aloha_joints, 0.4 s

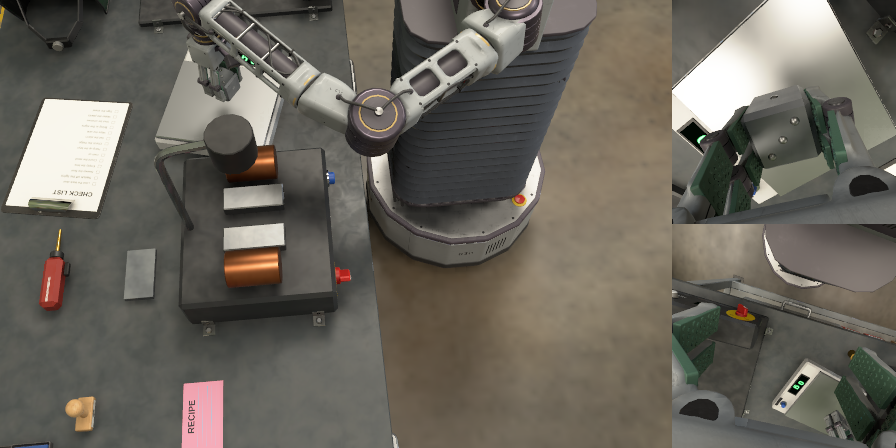R joints 127 38 -74 116 -44 108 -90, 297 -73 1274, 0 0 -100, 0 100 0, 112. L joints 83 40 -69 84 83 -105 8, 639 217 1017, -1 -1 -100, 57 82 -1, 50. Torso joints 302. Camera 425 1177 2134, 0 -47 -89, -100 8 -4
[1.444, 0.691, -1.210, 1.472, 1.448, -1.834, 0.141, 0.44, 2.221, 0.657, -1.292, 2.029, -0.773, 1.882, -1.563, 1.00, 0.302]

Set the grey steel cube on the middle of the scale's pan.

[1.433, 0.643, -1.238, 1.406, 1.417, -1.783, 0.129, 0.36, 2.224, 0.657, -1.290, 2.027, -0.770, 1.883, -1.562, 1.00, 0.301]
